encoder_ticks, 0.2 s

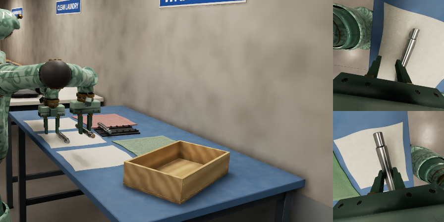R joints 130 68 -120 129 -114 97 -63, 397 -300 119, 0 0 -100, -100 -1 0, 23. L joints 82 15 -85 119 115 -122 54, 351 7 45, 1 0 -100, 100 -1 1, 38. Torso joints 258. Base. Camera -99 -1630 496, 54 82 -20, 84 -54 6
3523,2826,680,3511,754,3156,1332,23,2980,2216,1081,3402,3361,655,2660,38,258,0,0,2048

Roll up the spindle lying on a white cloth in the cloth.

3526,2826,682,3512,755,3159,1332,13,2953,2218,1070,3402,3327,663,2653,38,258,0,0,2048
